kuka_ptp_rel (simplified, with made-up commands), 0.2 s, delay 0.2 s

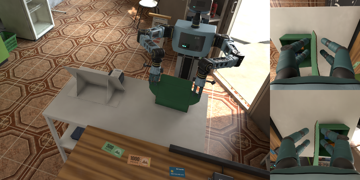R joints 102 30 -92 71 94 -92 -136, 591 -168 1064, 12 0 -99, -99 6 -12, 29, tips 19 -23 131, 19 23 131, -19 22 131, -19 -23 131. L joints 96 24 -84 68 87 -94 -136, 597 130 1058, 14 0 -99, 99 0 14, 29, tips 18 23 131, 19 -23 131, -19 -23 131, -19 23 131. Torso joints 702. Base. Camera 1683 69 2022, -69 -24 -68, -34 94 2

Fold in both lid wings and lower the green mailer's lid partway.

R: PTP_REL {A1 -0.37, A2 -0.07, A3 0.45, A4 -0.28, A5 -0.36, A6 -0.16, A7 -0.17}
R: GRIP(29.7)
L: PTP_REL {A1 -0.02, A2 -0.06, A3 -0.03, A4 -0.05, A5 -0.02, A6 0.03, A7 0.00}
L: GRIP(29.8)
